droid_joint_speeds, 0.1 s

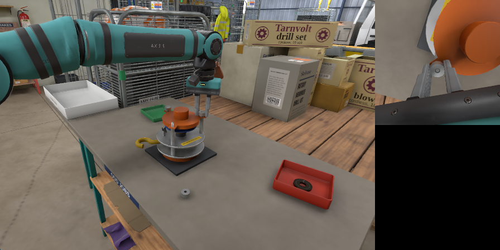R joints 3 12 81 0 87 -38, 778 -34 163, 0 0 -100, -58 82 0, 23. Base. Camera 260 -521 454, 61 66 -43, 74 -67 2

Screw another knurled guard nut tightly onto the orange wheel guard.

[0.00, 0.00, 0.00, 0.00, 0.00, 2.10, 0.89, 0.000, 0.000, 0.00]
